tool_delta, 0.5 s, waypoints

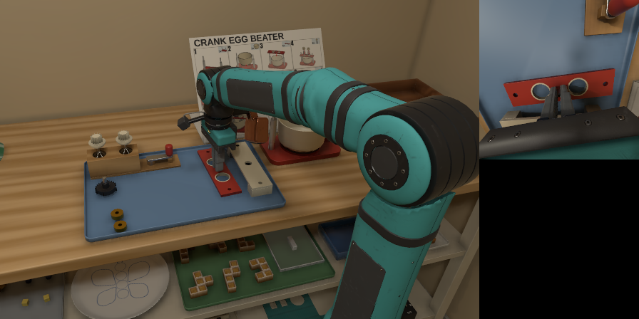R -36 635 897, 0 100 0, -44 0 90, 7. Camera 662, 2 57 82, 100 -3 0

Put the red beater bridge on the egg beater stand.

R491501431499500496493
